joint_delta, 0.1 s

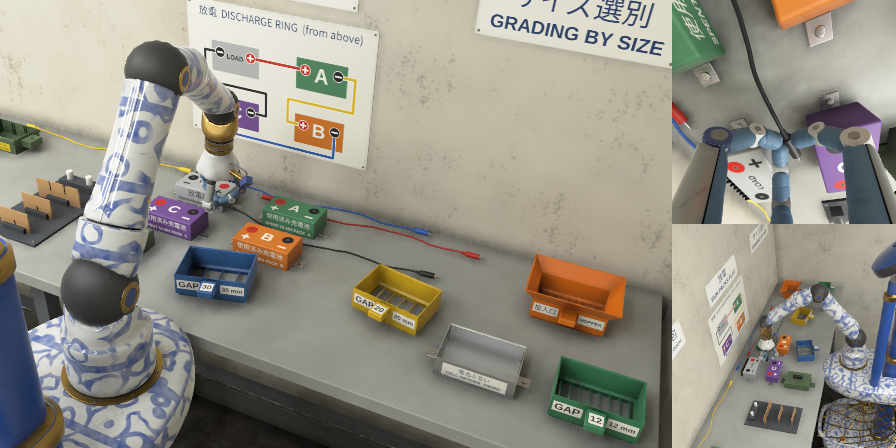R joints -3 31 7 97 2 49 -123, 541 87 891, 5 11 -99, -66 75 5, 6, tips 0 -11 130, 13 10 131, -7 -1 131. Torso joints 473. Base. Camera -572 -617 1690, 79 30 -54, 39 -92 6

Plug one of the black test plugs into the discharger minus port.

R500494501494500513502494t500505497i490491493m511499492 B500500500
